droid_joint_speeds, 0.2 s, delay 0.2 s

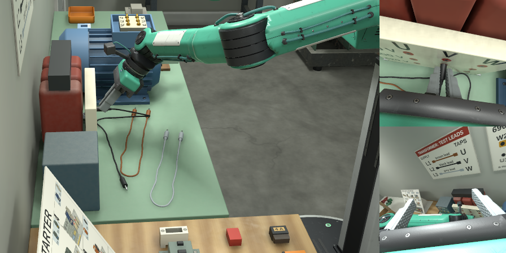R joints 47 38 -11 144 -129 84 49, 507 -177 544, 83 51 -22, 44 -85 -31, 110. L joints 76 5 -106 72 -138 59 83, 724 -61 91, 60 -4 -80, -7 -100 0, 12. Torso joints 732. Camera 875 1427 871, -22 -84 -49, -97 22 5

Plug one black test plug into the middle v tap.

[0.00, 0.00, 0.01, 0.00, 0.01, 0.00, 0.00, 0.00, 0.00, 0.00, 0.00, 0.00, 0.00, 0.00, 0.00, 0.77, 0.000]
